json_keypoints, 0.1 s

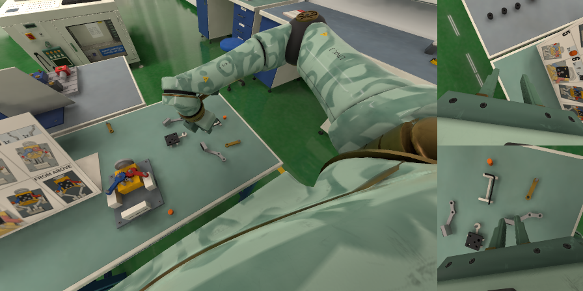R 433 -178 127, 15 -32 -94, -91 -42 0, 18. L 279 595 232, 29 36 -89, 79 -61 1, 44. Base. Camera 120 -39 529, 47 -29 -83, -52 -85 0
{"right": {"points": [415.6, -140.2, 239.4, 450.2, -170.4, 127.0, 416.1, -186.3, 127.0]}, "left": {"points": [244.9, 551.4, 338.3, 304.4, 574.9, 231.9, 253.8, 614.1, 231.5]}, "base": [0.0, 0.0, 0.000]}

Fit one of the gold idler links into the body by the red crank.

{"right": {"points": [415.7, -138.2, 239.6, 450.2, -168.8, 127.2, 416.1, -184.6, 127.4]}, "left": {"points": [244.8, 553.3, 337.4, 304.4, 576.6, 231.0, 253.9, 615.8, 230.5]}, "base": [-0.6, -24.9, -0.021]}
